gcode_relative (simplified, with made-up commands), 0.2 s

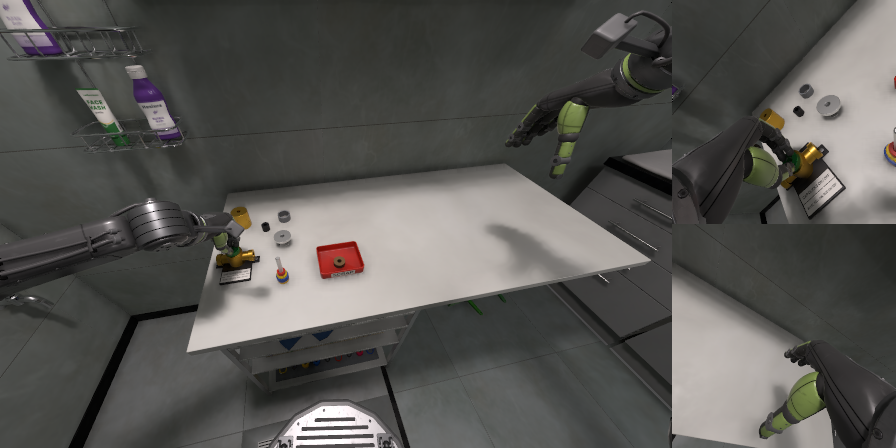R 471 -365 308, 0 0 -100, 100 0 0, 96, tips 15 -12 123, 21 106 124, 4 106 125, -13 107 122, -28 104 102. L 472 253 69, 8 4 -100, -100 2 -8, 6, tips 15 -36 124, 24 -58 125, 7 -57 125, -10 -40 66, -21 -39 60. Camera 100 -3 495, 73 -1 -69, -2 -100 0

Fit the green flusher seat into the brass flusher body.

T1 G91 G1 X0.8 Y-0.6 Z-0.5
T2 G91 G1 X1.9 Y-0.2 Z-0.4 A-0.2 B5.5 C0.3 S5.9
T2 M100 (thumb) -0.1 -1.0 -0.2
